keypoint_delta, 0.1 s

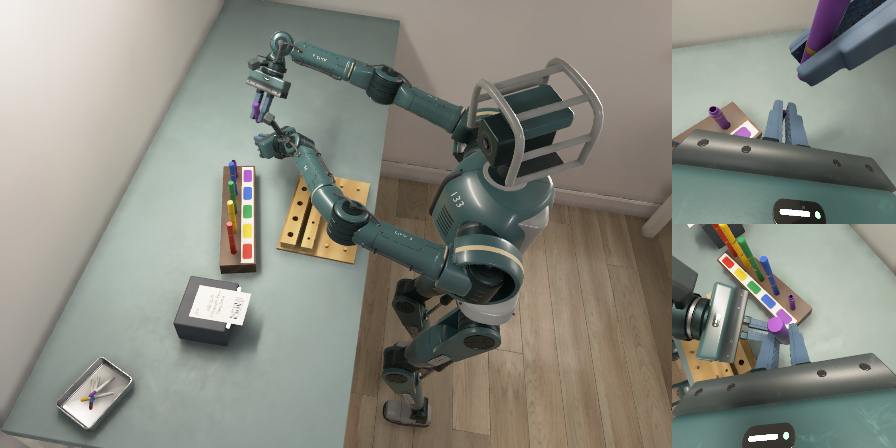R -149 1011 1136, -31 77 -57, -88 0 47, 15. L -144 1080 1120, -58 51 64, 74 0 67, 6. Base. Camera 1219, 6 80 60, 100 -7 0

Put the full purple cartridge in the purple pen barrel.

R500500500487500507513500493 L482469486479500483484500478 B500500500
